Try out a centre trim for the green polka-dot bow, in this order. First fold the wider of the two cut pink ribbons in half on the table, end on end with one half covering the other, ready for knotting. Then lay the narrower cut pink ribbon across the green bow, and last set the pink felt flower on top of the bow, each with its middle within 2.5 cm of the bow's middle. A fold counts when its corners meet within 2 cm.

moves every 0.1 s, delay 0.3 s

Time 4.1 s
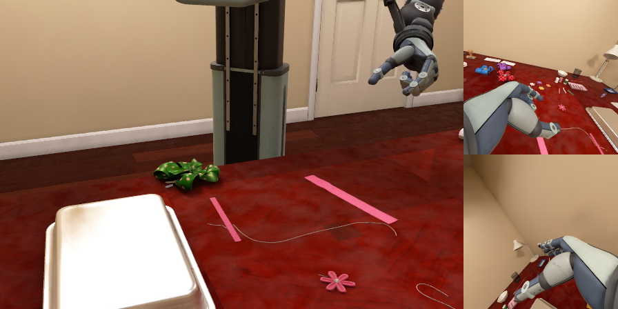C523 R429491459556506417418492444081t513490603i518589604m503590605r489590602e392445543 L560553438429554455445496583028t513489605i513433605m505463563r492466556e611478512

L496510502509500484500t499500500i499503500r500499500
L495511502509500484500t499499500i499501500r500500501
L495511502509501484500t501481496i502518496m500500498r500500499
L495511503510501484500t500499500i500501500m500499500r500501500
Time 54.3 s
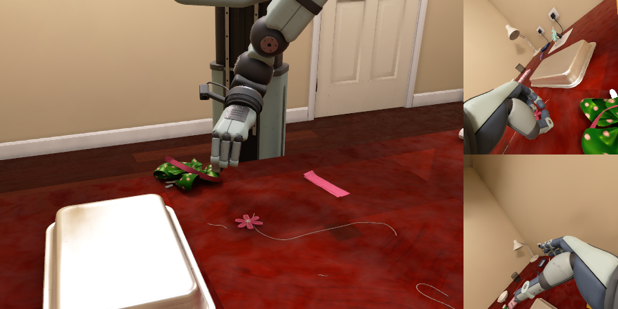C523 R429491459556506418418492443081t513490603i518589604m503590605r489590602e392445543 L493586432483596477520526595000t515471591i516457592m505464562r492466556e548491449

L507503489502517497500t499510500i498487500e482478501
L507502488502519497500t499511501i498488500
L507502489503519497500t499511501i498488500e504493501
L507503489503519497500t498511501i499489500e508500501
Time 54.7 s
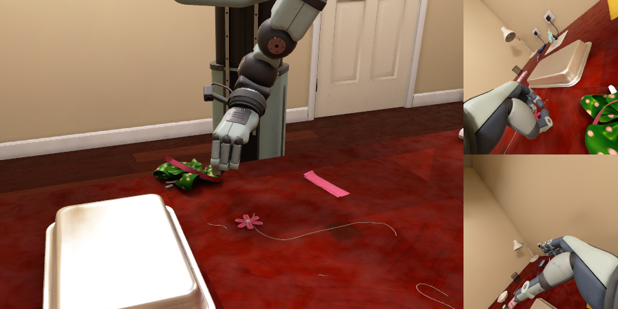C523 R429491459556506417418492443081t513490603i518589604m503590605r489590602e392445543 L494588429483597482535523591008t515475591i515446592m506464562r492466556e542484449

L507504489502519498500t498507499
L507504490502518498500
L506504490503518497500t501501499
L506504490503519496500
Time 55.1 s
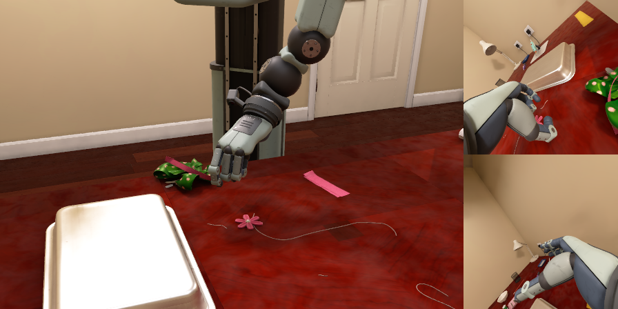C523 R429491459556506418418492443081t513490603i518589604m503590605r489590602e393445543 L497590424483598491560517578027t513488592i513433592m505464562r492466556e544482450

L506504490503519497500t501500500
L506504490503518497500
L506504490503518497500
L507504490503518497500
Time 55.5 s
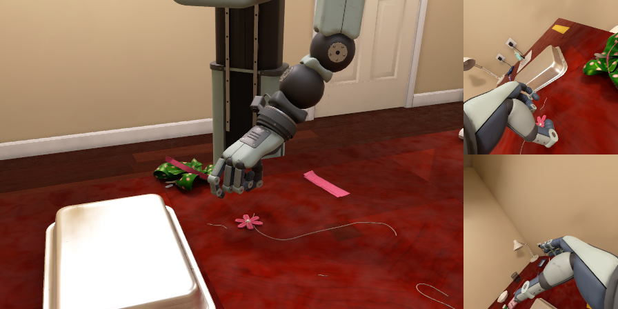C523 R429491459556506418418492443081t513490603i518589604m503590605r489590602e393445543 L500592420486599498578512561028t513489591i513432592m505464562r492466556e544483449

L506504490503519497500
L506504490502519497500
L505503494502513497500
L502501499501506499500
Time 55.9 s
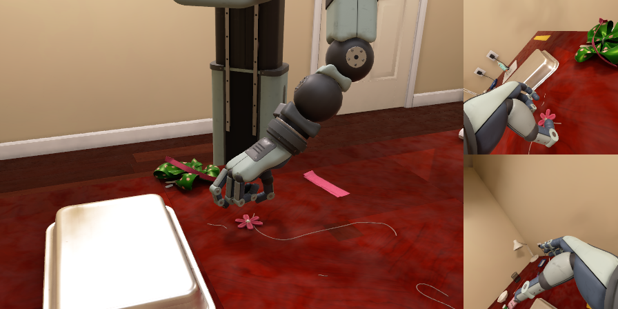C523 R429491459556506418418492443081t513490603i518589604m503590605r489590602e393445543 L503594415492599507594505534028t513489591i513432592m505464562r492466556e542489449

L500499501500501500500
hold
hold
hold
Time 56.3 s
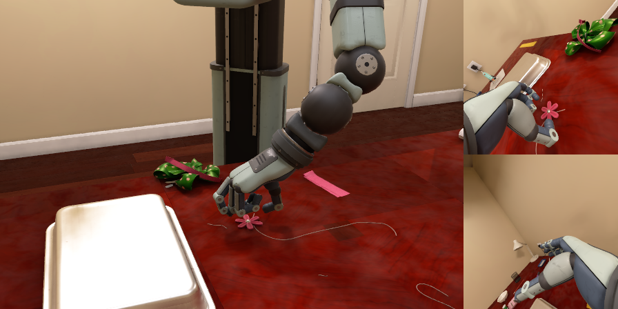C523 R429491459556506418418492443081t513490603i518589604m503590605r489590602e392445543 L505595413495599510598503522028t513489591i513432592m505464562r492466556e542493449

L500503501t500498500i500502500
L499507502t500497499i500503499r500500499
L500509502t500499500i500501500r500501500
L500508501i500501500r500501500
